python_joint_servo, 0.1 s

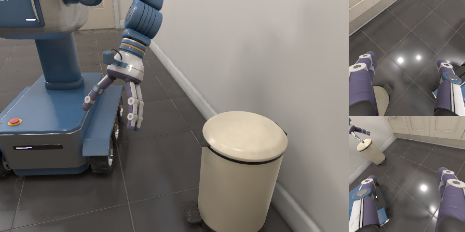R joints 132 41 77 35 -61 -10, 620 -321 556, 33 77 -55, 80 -53 -28, 126, tips 0 -75 146, 12 74 147, -12 74 147. L joints 149 50 106 -19 -20 37, 574 345 496, 46 -36 -81, -57 -82 4, 126, tips 0 75 145, 12 -74 147, -12 -74 147. Torso joints 264. Camera 1122 465 814, -86 5 -51, 5 100 1
right.servo_j([2.309, 0.713, 1.347, 0.617, -1.072, -0.173])
right.gripper.move(0.126)
right.move_thumb(0.000, -0.075, 0.146)
right.move_index(0.012, 0.074, 0.147)
right.move_middle(-0.012, 0.074, 0.147)
left.servo_j([2.601, 0.870, 1.844, -0.335, -0.342, 0.644])
left.gripper.move(0.126)
left.move_thumb(0.000, 0.075, 0.145)
left.move_index(0.012, -0.074, 0.147)
left.move_middle(-0.012, -0.074, 0.147)
torso.move(0.264)

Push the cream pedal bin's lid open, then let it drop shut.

left.servo_j([2.584, 0.845, 1.871, -0.623, -0.310, 0.999])
